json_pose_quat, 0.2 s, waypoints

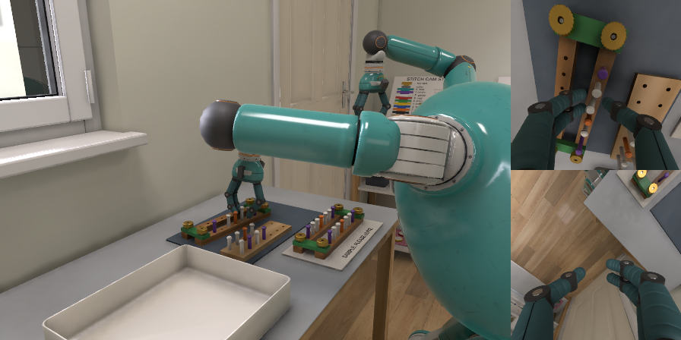R 349 -348 252, -1 0 -100, 68 74 -1, 29, tips 0 -24 145, 12 23 147, -12 23 147. L 545 77 49, 8 8 -99, -99 -5 -9, 21, tips 0 18 145, 12 -21 147, -12 -21 146. Base. Camera -55 900 445, 54 -80 -27, -83 -56 -2
{"right": {"position": [0.349, -0.348, 0.252], "rotation": [0.003, -0.363, -0.932, 0.004], "gripper": 0.029, "thumb": [0.000, -0.024, 0.145], "index": [0.012, 0.023, 0.147], "middle": [-0.012, 0.023, 0.147]}, "left": {"position": [0.545, 0.077, 0.049], "rotation": [0.057, -0.726, 0.685, -0.003], "gripper": 0.021, "thumb": [0.000, 0.018, 0.145], "index": [0.012, -0.021, 0.147], "middle": [-0.012, -0.021, 0.146]}, "base": [0.000, 0.000, 0.000]}

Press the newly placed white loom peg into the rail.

{"right": {"position": [0.348, -0.348, 0.252], "gripper": 0.030, "thumb": [0.000, -0.023, 0.145]}, "left": {"gripper": 0.023, "thumb": [0.000, 0.018, 0.146], "middle": [-0.012, -0.021, 0.147]}}
